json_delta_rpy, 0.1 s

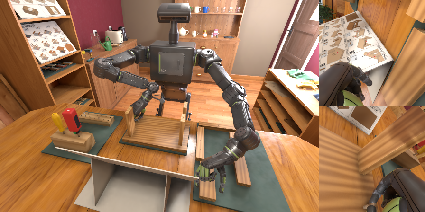R 392 -141 812, 1 -20 -98, 87 -48 11, 0, tips 18 37 105, 19 53 107, 7 45 64, -10 43 57, -22 42 52. L 715 266 837, 63 1 -77, -1 100 0, 46, tips 15 -5 125, 15 -88 125, 6 -43 74, -10 -41 66, -21 -39 59. Base. Camera 1055 164 1397, -81 -20 -56, -24 97 0

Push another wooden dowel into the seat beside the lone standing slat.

{"right": {"thumb": {"thumb_x": -0.8, "thumb_y": -3.8, "thumb_z": 1.0}, "index": {"index_x": -0.9, "index_y": 3.5, "index_z": 1.9}}, "left": {"grip": 0.47}}
